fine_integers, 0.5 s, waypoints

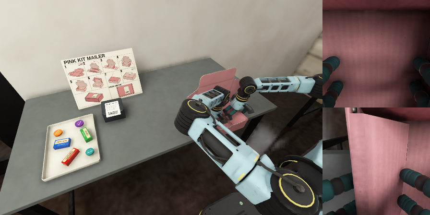R 476 -108 23, 0 0 -100, 0 100 0, 40, tips 19 -22 109, 19 34 117, -19 34 117, -19 -23 109. L 479 51 16, 0 0 -100, 0 100 0, 93, tips 19 55 131, 19 -55 131, -19 -54 131, -19 55 131. Base. Camera 72 515 701, 66 -27 -70, -38 -92 0
47610,-10777,2343,-52,-31386,-27,3958,1851,-2163,10948,1857,3415,11703,-1857,3393,11687,-1857,-2252,10915,47913,5136,1576,51,31402,22,9296,1855,5463,13123,1857,-5453,13091,-1857,-5437,13102,-1857,5467,13117,0,0,0

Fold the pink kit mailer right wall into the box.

47720,-11549,1176,-51,-31368,-1,4173,1851,-2353,10932,1857,3440,11681,-1857,3479,11707,-1857,-1326,10914,47996,5267,422,42,31426,60,7836,1854,5220,13208,1857,-4879,13192,-1857,-5569,13186,-1857,5209,13176,4,3,0
